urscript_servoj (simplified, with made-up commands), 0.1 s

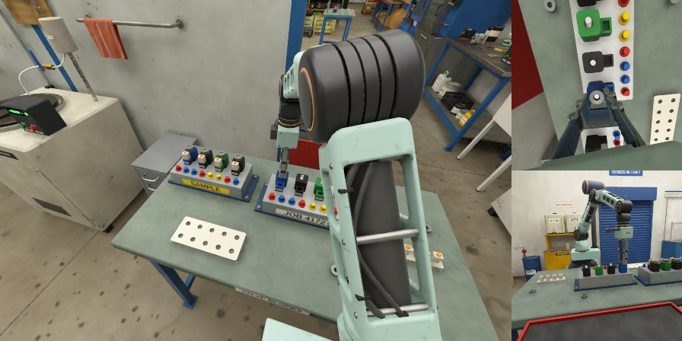R joints -37 34 -19 85 12 64 96, 531 218 145, -1 0 -100, -99 -16 1, 30. Torso joints 399. Base. Head 17 44. Camera -1 159 640, 69 21 -69, 29 -96 0
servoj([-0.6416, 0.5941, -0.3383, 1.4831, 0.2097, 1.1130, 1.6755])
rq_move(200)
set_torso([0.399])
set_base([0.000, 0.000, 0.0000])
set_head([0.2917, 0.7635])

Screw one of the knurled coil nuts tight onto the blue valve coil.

servoj([-0.7294, 0.6078, -0.4661, 1.4882, 0.2895, 1.1172, 2.0898])
rq_move(208)
